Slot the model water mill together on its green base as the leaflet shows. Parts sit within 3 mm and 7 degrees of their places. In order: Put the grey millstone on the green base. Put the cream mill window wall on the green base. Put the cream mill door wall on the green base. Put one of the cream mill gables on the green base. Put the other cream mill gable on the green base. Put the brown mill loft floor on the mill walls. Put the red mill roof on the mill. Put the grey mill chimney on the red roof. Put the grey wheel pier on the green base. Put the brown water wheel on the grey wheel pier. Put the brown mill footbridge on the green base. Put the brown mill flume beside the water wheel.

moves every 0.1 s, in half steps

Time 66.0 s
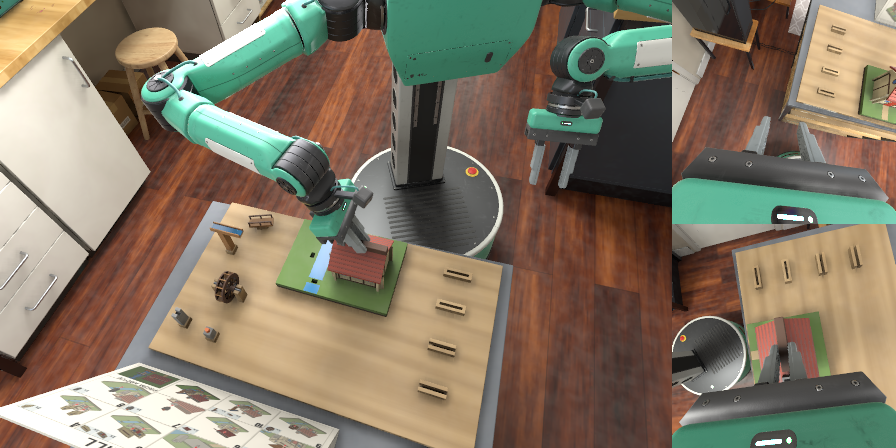C555 R492683363542590484466499406013e400644433 L579669384487584448403499523040e679622423

R502504504
R502502504
hold
hold
R501498502
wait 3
R501498502500500500510
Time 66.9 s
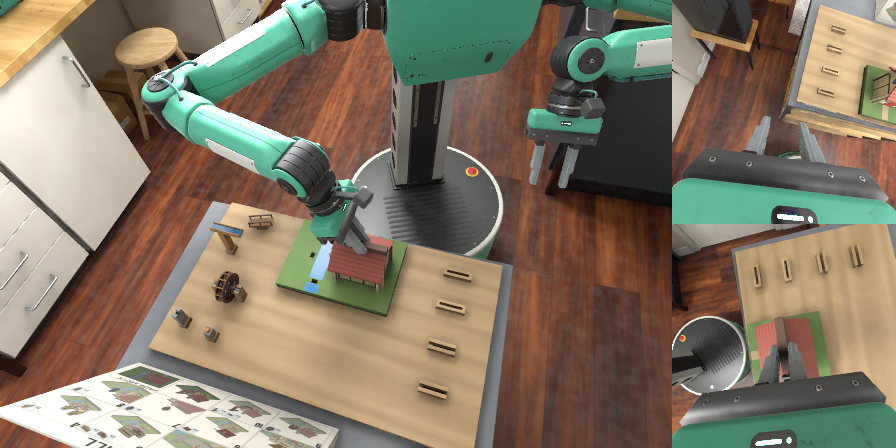C555 R493684363542590484466499406013e400644433 L579669384487584448403499523040e679622423

hold
hold
hold
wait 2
R501482502
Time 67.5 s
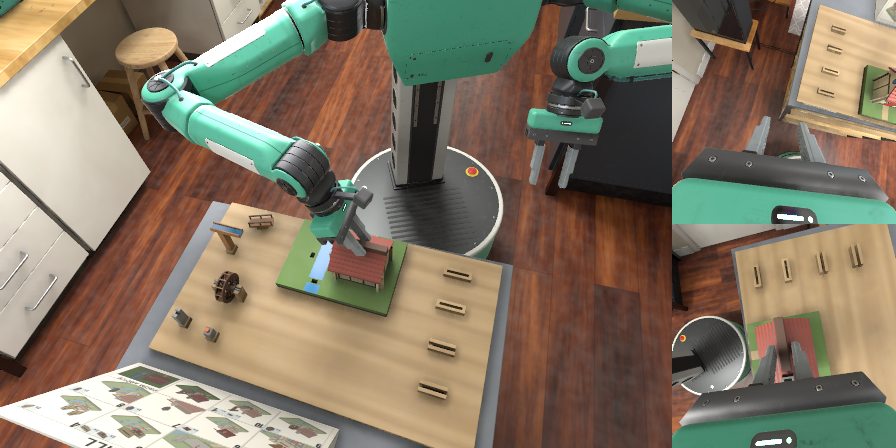C555 R492684363542590485466500406023e400644433 L579669384487584448403499523040e679622423

R498466501500502500500
R480456492500512500500
R457454480498526501503
R431468469500542500500
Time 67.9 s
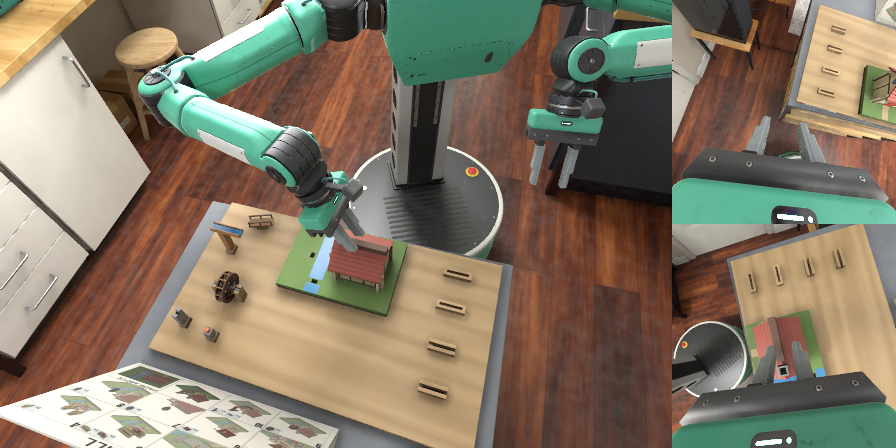C555 R488675361540590480457499410026e399641435 L579669384487584448403499523040e679622422

R413486460500552500500
R407498457500556500500
R408504458500556500504
R406508459499556503500
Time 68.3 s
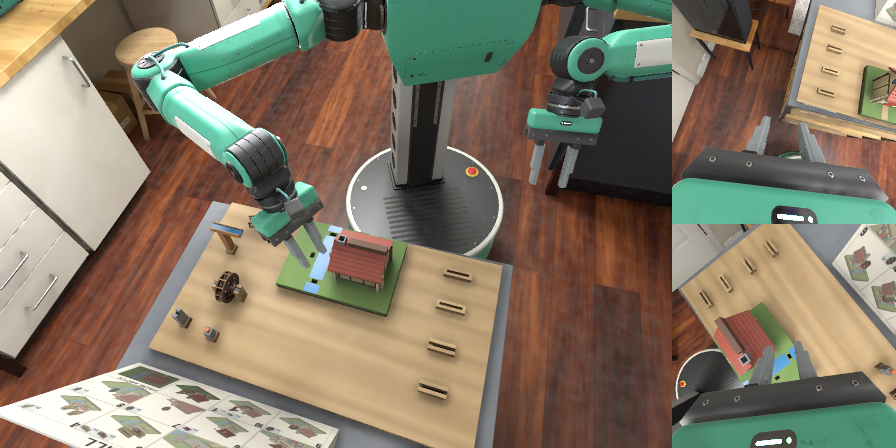C555 R467674352529589466424500435030e395638443 L579669384487584448403499523040e679622423

R404510460499556503500
R407512461500554500500
R407516461500556500504
R408520463499554503500
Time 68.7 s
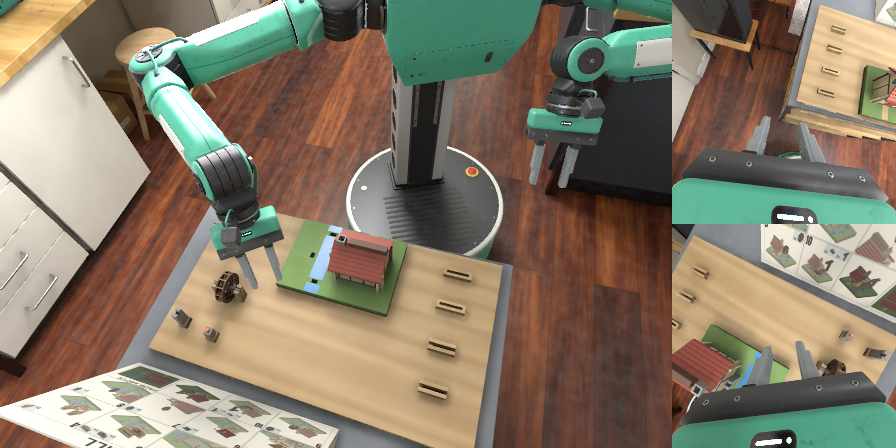C555 R446678343513590458404501473034e393638446 L579669384487584448403499523040e679622423

R409524465499554503500e502498495
R411528465498554501500
R411532465498552501500
R421542470500548500500
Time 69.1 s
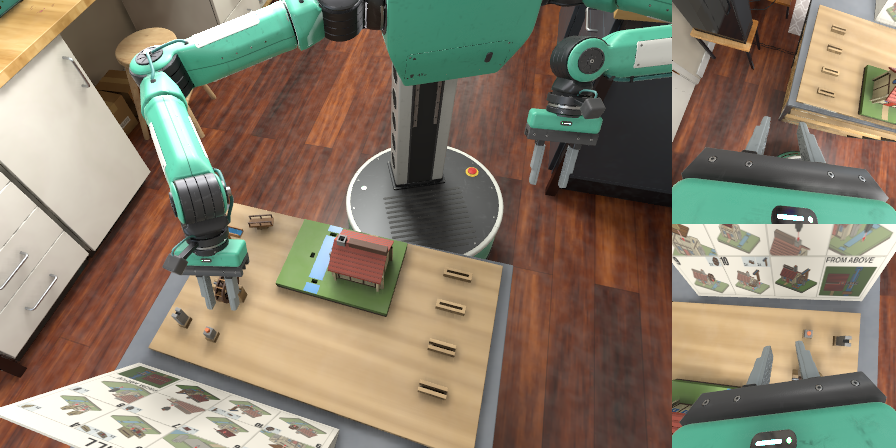C555 R425684334494590456401501514034e394638445 L579669384487584448403499523040e679622423

R432548475501542502500
R456548485501526502500
R481540494498512501500
R496522500
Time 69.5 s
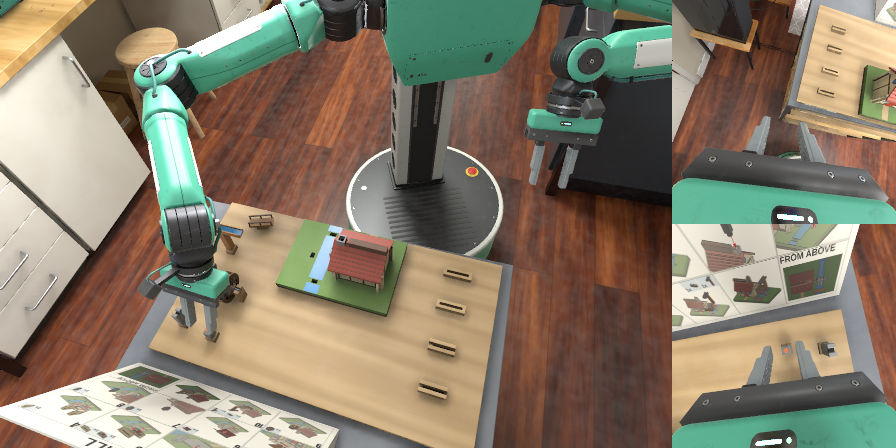C555 R414695330485590459406501535034e395641442 L579669384487584448403499523040e679622423

hold
hold
hold
hold
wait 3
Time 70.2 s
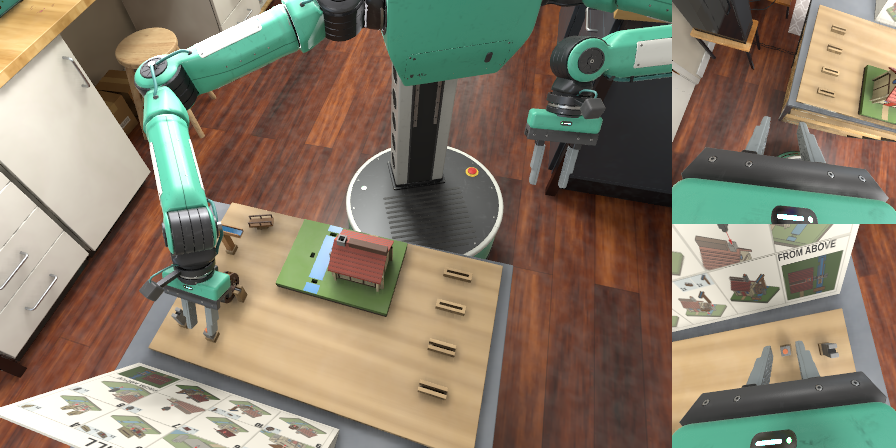C555 R414696330485590458406501535034e395641442 L579669384487584448403499523040e679622423

R503516501
R503536501500498500500
R501542502
R502534504
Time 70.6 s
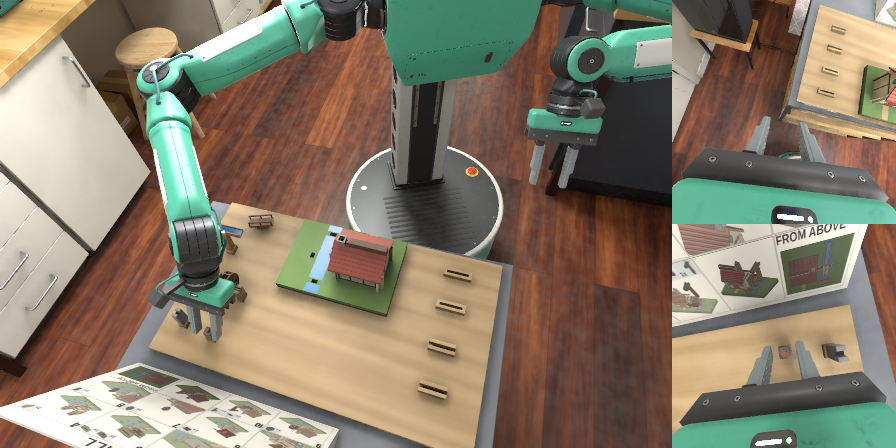C555 R414703330485590458406501534034e396643442 L579669384487584448403499523040e679622423

R504518503
hold
hold
R501496502500500500466
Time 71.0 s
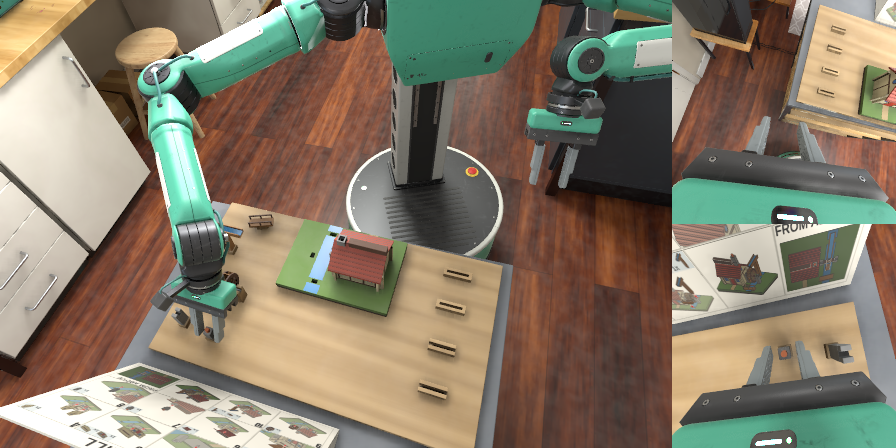C555 R414705330485590458406501534034e396644442 L579669384487584448403499523040e679622423

hold
hold
hold
hold
hold
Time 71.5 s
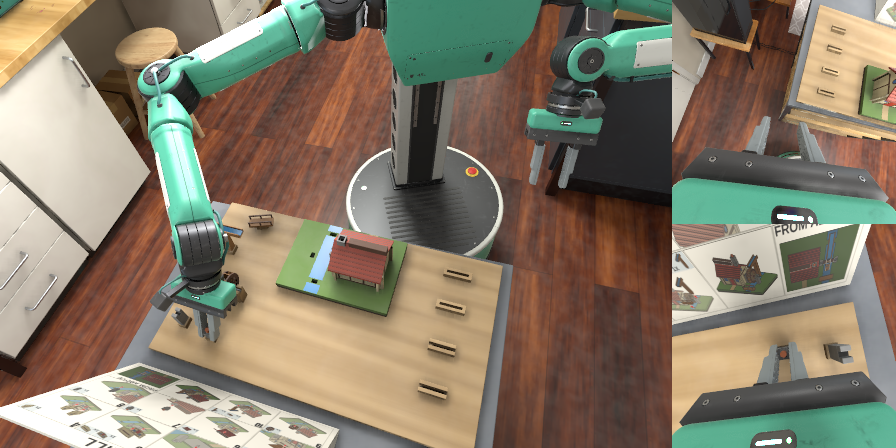C555 R414705330485590458406501534015e396644442 L579669384487584448403499523040e679622423

R501484502
R504468503
R510448506
R517434511
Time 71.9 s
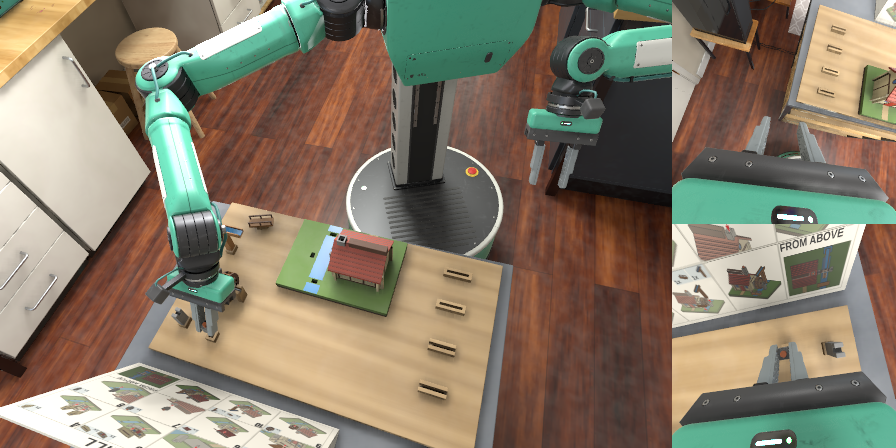C555 R415697331485590458406501534015e396642442 L579669384487584448403499523040e679622423

R537430523
R558434533
R570440538
R577448543
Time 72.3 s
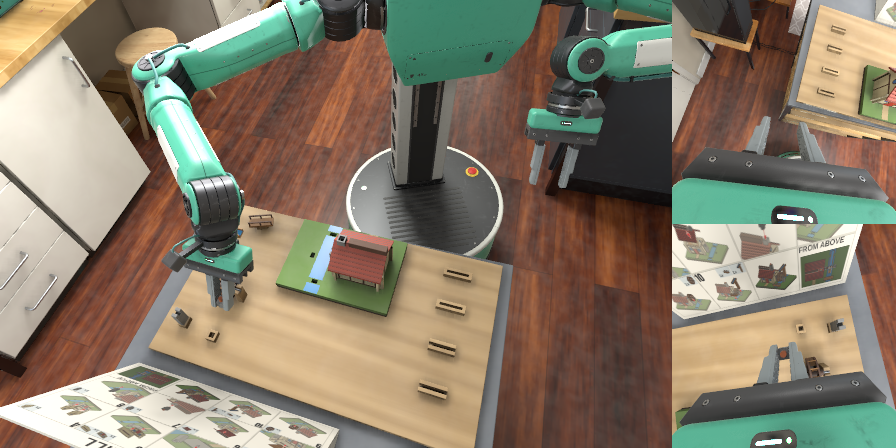C555 R428684338485590458406501534015e395639444 L579669384487584448403499523040e679622423

R583456545
R583462545e504490486
R585468545e508492480
R588470546e513502473
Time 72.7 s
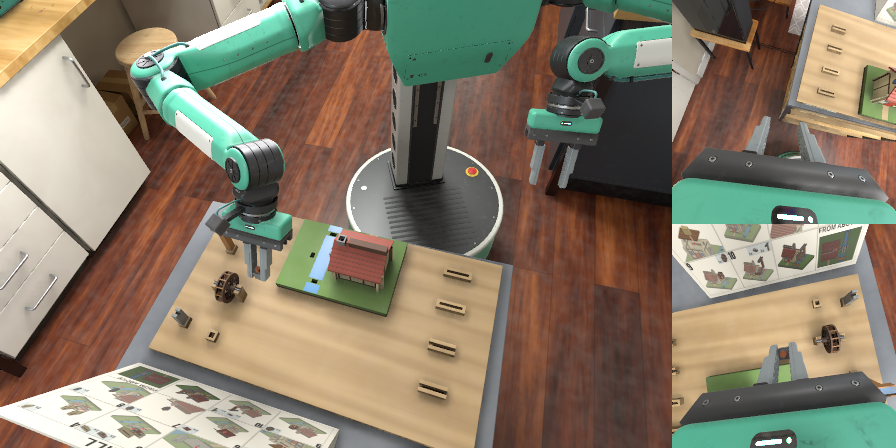C555 R447676348485590458406501534015e395638442 L579669384487584448403499523040e679622423

R586476547
R587478549
R589482548
R589486548500498500500
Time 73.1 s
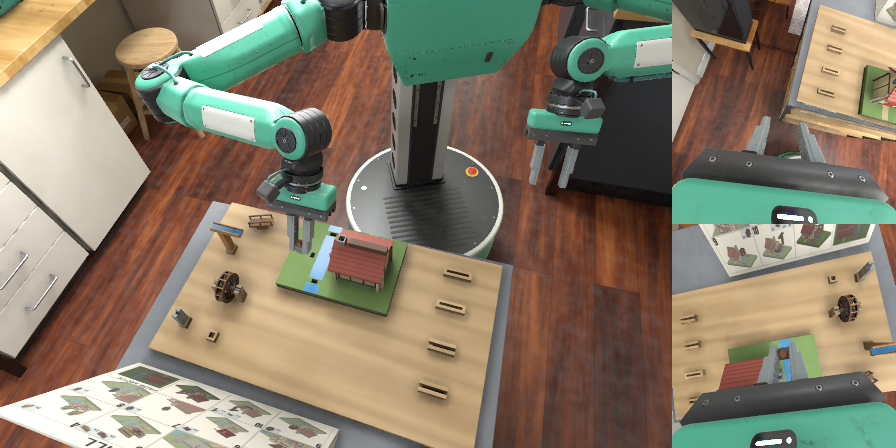C555 R466672358485590458406501534015e399639434 L579669384487584448403499523040e679622422

R586492547
R580500544
R558514533
R533524519
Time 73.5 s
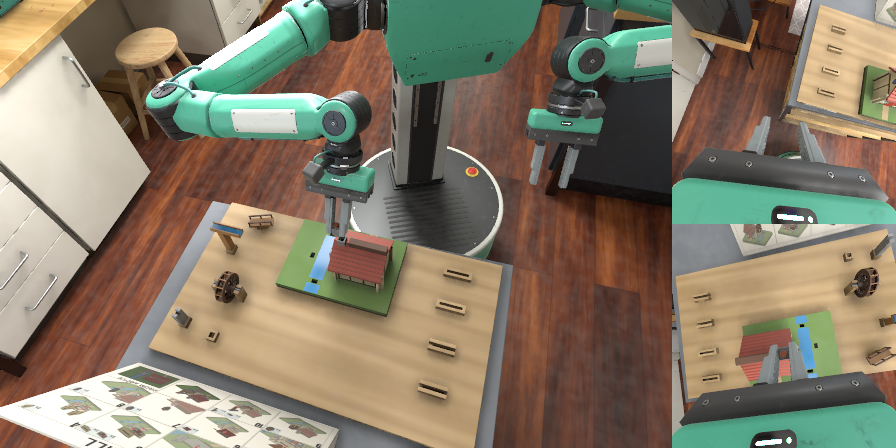C555 R481674366486590458406501534015e405642425 L579669384487584448403499523040e679622422

R515516510
hold
R501498502
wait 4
R499500503
